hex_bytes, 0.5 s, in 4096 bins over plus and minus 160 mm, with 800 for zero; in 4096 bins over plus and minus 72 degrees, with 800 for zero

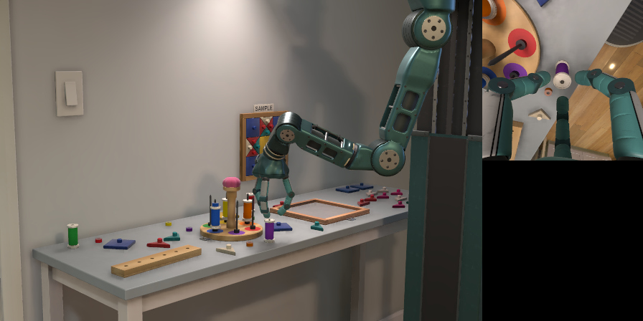R 82 394 1728, 0 100 0, 62 0 -79, 38, tips 0 -27 152, 24 14 152, -23 14 153. Base. Camera 481, 0 15 99, 100 -1 0

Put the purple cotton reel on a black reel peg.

7D88048A58008017F2BEA800800800800800800800800800800800800
